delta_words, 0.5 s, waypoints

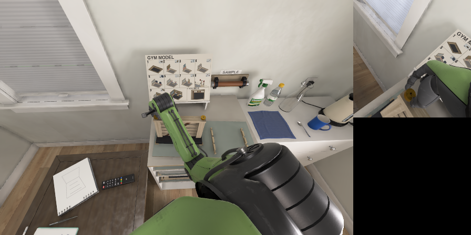R -114 560 449, -1 100 1, -43 -1 90, 3, tips 2 33 124, 28 60 126, 6 43 70, -10 41 62. Base. Head -33 52. Camera 791, 0 79 62, 100 0 0

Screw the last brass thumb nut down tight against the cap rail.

R up 1 tipnear 1 tipright 1 close 3t516510497i490491495m500500500r500500501 B500500500 E504500
